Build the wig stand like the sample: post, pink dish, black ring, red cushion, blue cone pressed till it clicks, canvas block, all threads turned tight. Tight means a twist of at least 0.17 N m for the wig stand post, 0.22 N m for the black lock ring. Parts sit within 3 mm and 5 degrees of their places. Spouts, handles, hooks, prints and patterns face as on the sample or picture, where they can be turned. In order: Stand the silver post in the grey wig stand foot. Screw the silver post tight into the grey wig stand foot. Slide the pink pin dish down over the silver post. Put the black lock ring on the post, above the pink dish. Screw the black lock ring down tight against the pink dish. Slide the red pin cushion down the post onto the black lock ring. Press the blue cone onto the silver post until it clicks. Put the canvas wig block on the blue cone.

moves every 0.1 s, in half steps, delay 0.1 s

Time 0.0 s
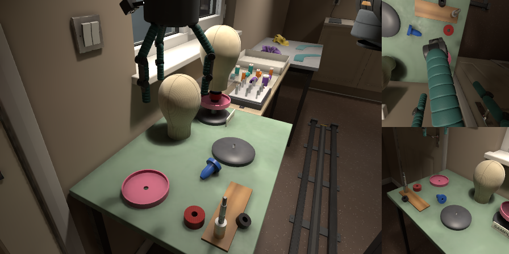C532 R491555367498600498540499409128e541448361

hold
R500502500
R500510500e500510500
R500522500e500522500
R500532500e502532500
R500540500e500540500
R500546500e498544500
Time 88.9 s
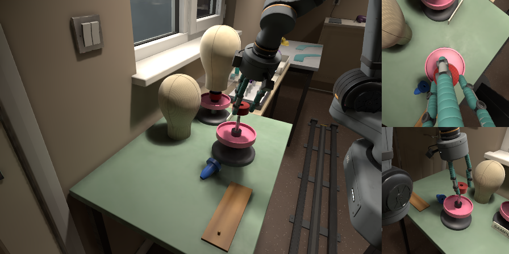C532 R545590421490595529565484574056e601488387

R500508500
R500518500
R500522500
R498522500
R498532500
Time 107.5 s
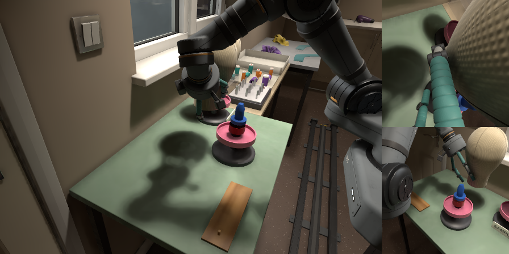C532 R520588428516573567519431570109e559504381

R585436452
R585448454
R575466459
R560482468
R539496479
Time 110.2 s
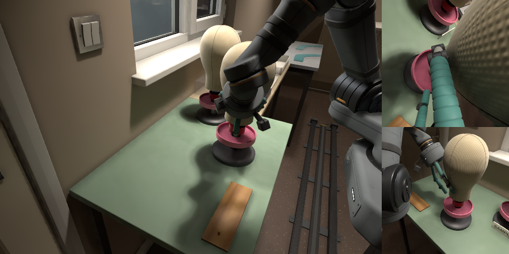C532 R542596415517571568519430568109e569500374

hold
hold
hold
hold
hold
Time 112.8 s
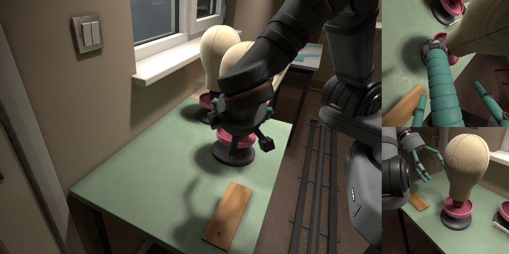C532 R536591388517571568519430568127e563501359

done
